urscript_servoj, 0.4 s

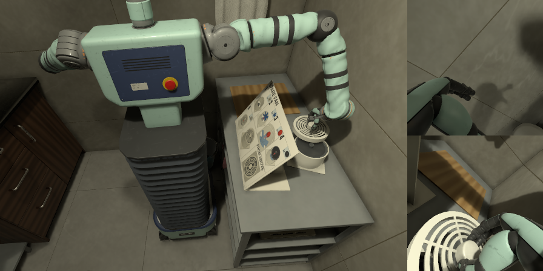R joints -12 101 -102 86 64 75 0, -27 -644 134, 0 0 -100, 98 -20 0, 27, tips 13 19 104, 20 58 105, 6 60 105. L joints 43 57 -47 133 70 -109 107, 414 177 271, 0 0 -100, -100 0 0, 81, tips 13 10 103, 18 -89 104, 3 -89 105. Torso joints 317. Base. Camera -646 -131 817, 67 -2 -74, -9 -100 -4
servoj([-0.2101, 1.7605, -1.7866, 1.4954, 1.1137, 1.3155, 0.0002]) # right
rq_move(169) # right
set_thumb([0.013, 0.019, 0.104]) # right
set_index([0.020, 0.058, 0.105]) # right
set_middle([0.006, 0.060, 0.105]) # right
servoj([0.7496, 0.9916, -0.8160, 2.3144, 1.2153, -1.9092, 1.8593]) # left
rq_move(0) # left
set_thumb([0.013, 0.010, 0.103]) # left
set_index([0.018, -0.089, 0.104]) # left
set_middle([0.003, -0.089, 0.105]) # left
set_torso([0.317])
set_base([0.000, 0.000, 0.0000])

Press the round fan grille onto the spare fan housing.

servoj([-0.3655, 1.6458, -1.8222, 1.4529, 1.1529, 1.5187, -0.0998]) # right
rq_move(215) # right
set_thumb([0.014, 0.027, 0.103]) # right
set_index([0.020, 0.054, 0.104]) # right
set_middle([0.005, 0.056, 0.104]) # right
servoj([0.7491, 0.9911, -0.8162, 2.3125, 1.2144, -1.9079, 1.8576]) # left
set_base([0.000, 0.000, -0.0002])
